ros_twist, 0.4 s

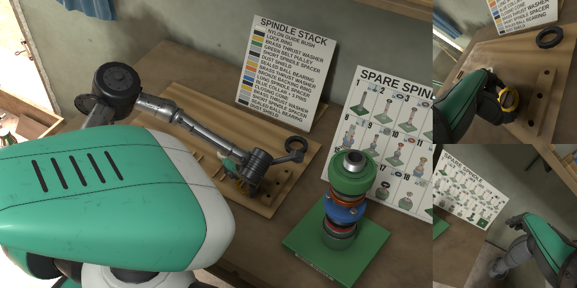R 467 -406 405, 2 0 -100, 100 3 2, 96, tips 15 -12 123, 21 106 124, 4 106 125, -13 107 122, -28 104 102. L 493 125 24, 1 2 -100, -59 -80 -2, 36, tips 15 -11 124, 15 -80 125, 6 -43 73, -10 -40 65, -22 -39 59. Base. Camera -149 -341 1050, 51 44 -74, 61 -79 -5

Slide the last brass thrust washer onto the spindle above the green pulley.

right_twist: {linear: {x: 0.000, y: 0.000, z: 0.000}, angular: {x: 0.00, y: 0.00, z: 0.00}}
right_gripper: {position: 0.096}
right_thumb: {thumb_x: 0.000, thumb_y: 0.000, thumb_z: 0.000}
right_index: {index_x: 0.000, index_y: 0.000, index_z: 0.000}
right_middle: {middle_x: 0.000, middle_y: 0.000, middle_z: 0.000}
right_ring: {ring_x: 0.000, ring_y: 0.000, ring_z: 0.000}
right_little: {little_x: 0.000, little_y: 0.000, little_z: 0.000}
left_twist: {linear: {x: 0.000, y: 0.000, z: 0.006}, angular: {x: 0.00, y: 0.00, z: 0.00}}
left_gripper: {position: 0.020}
left_thumb: {thumb_x: 0.001, thumb_y: -0.016, thumb_z: -0.003}
left_index: {index_x: 0.003, index_y: 0.016, index_z: -0.003}
left_middle: {middle_x: 0.000, middle_y: 0.000, middle_z: -0.008}
left_ring: {ring_x: 0.000, ring_y: 0.000, ring_z: -0.008}
left_little: {little_x: 0.001, little_y: -0.003, little_z: -0.005}
cmd_vel: {linear: {x: 0.000, y: 0.000}, angular: {z: 0.000}}
